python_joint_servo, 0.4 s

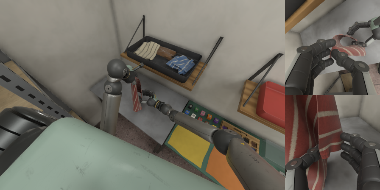R joints 48 7 -102 58 16 16 149, 566 219 145, 33 92 -20, 94 -34 -1, 33, tips 0 -27 145, 23 24 147, 0 24 147, -23 24 147. L joints 6 -2 4 138 -9 -107 47, 519 258 372, 61 6 -79, -56 -68 -48, 0, tips 0 6 143, 23 -3 144, 0 -11 147, -23 -3 144. Torso joints 851. Base. Head 23 54. Camera 122 29 827, 53 22 -82, 39 -92 0
right.servo_j([0.839, 0.128, -1.776, 1.012, 0.279, 0.273, 2.595])
right.gripper.move(0.033)
right.move_thumb(0.000, -0.027, 0.145)
right.move_index(0.023, 0.024, 0.147)
right.move_middle(0.000, 0.024, 0.147)
right.move_ring(-0.023, 0.024, 0.147)
left.servo_j([0.113, -0.026, 0.077, 2.410, -0.156, -1.863, 0.815])
left.gripper.move(0.000)
left.move_thumb(0.000, 0.006, 0.143)
left.move_index(0.023, -0.003, 0.144)
left.move_middle(0.000, -0.011, 0.147)
left.move_ring(-0.023, -0.003, 0.144)
torso.move(0.851)
base.move(0.000, 0.000, 0.000)
head.move(0.397, 0.950)

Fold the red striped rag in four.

right.servo_j([0.840, 0.134, -1.773, 1.014, 0.277, 0.278, 2.595])
right.gripper.move(0.018)
right.move_thumb(0.000, -0.019, 0.145)
right.move_index(0.023, 0.017, 0.146)
right.move_middle(0.000, 0.017, 0.146)
right.move_ring(-0.023, 0.017, 0.146)
left.move_thumb(0.000, -0.001, 0.139)
left.move_middle(0.000, -0.003, 0.143)
left.move_ring(-0.023, -0.003, 0.143)
head.move(0.395, 0.948)
